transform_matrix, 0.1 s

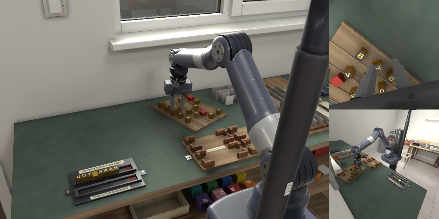R 655 54 80, 0 1 -100, 21 98 1, 31. Base. Camera -387 527 728, 80 -32 -50, -36 -93 1
matrix: -0.978 0.209 0.002 0.655 0.209 0.978 0.006 0.054 0.000 0.006 -1.000 0.080; gripper: 0.031
base: 0.000 0.000 0.000

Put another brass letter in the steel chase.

matrix: -0.989 0.148 0.005 0.671 0.148 0.989 0.003 0.031 -0.005 0.004 -1.000 0.068
